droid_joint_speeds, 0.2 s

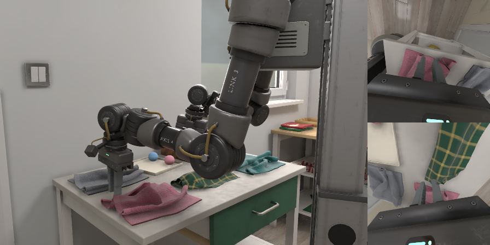R joints 12 24 -58 123 49 -108 -78, 375 -168 135, 20 1 -98, -98 -3 -20, 16. L joints 10 0 -16 97 14 -102 -115, 476 176 90, 8 -4 -100, 89 -45 8, 18. Torso joints 900. Base. Camera 14 900 410, 33 -93 -15, -94 -33 0

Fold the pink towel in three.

[-0.02, -0.29, 0.00, -0.28, 0.01, 0.00, 0.04, 0.51, 0.02, 0.02, -0.06, -0.04, 0.00, -0.01, 0.06, 0.51, 0.000, 0.000, 0.000, 0.00]
